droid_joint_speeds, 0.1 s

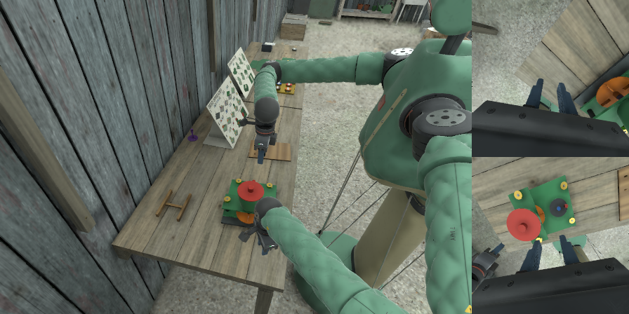R joints 77 15 -82 116 80 -99 102, 555 154 308, 0 0 -100, -4 -100 0, 36. L joints 67 81 -96 131 67 -71 84, 491 418 122, 0 0 -100, 49 -87 0, 28. Torso joints 811. Base. Camera 484 891 944, 17 -73 -66, -97 -24 2

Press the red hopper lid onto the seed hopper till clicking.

done
